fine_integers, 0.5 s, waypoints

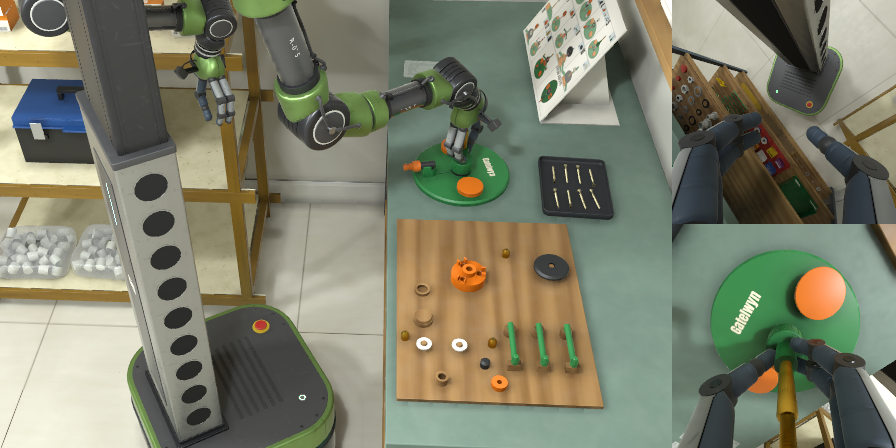R 576 -131 914, 0 0 -100, -94 -35 0, 12, tips 0 -15 145, 12 15 147, -12 12 146. L 116 189 961, -9 -39 -92, -24 90 -36, 49, tips 0 34 146, 12 -32 146, -12 -33 147. Base. Camera -351 -1330 2118, 33 64 -69, 89 -46 -1
57581,-13123,91444,25825,-17886,14,1154,0,-1505,14465,1152,1481,14665,-1151,1236,14619,11614,18906,96122,3338,-29253,5811,4923,0,3370,14557,1151,-3238,14618,-1152,-3288,14666,0,0,0

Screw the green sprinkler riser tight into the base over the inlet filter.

57584,-13494,91492,27428,-15259,29,1466,0,-1728,14477,1152,1705,14677,-1152,1457,14637,11600,18909,96171,3290,-29306,5796,4980,0,3395,14561,1152,-3265,14621,-1151,-3349,14670,-11,-10,3
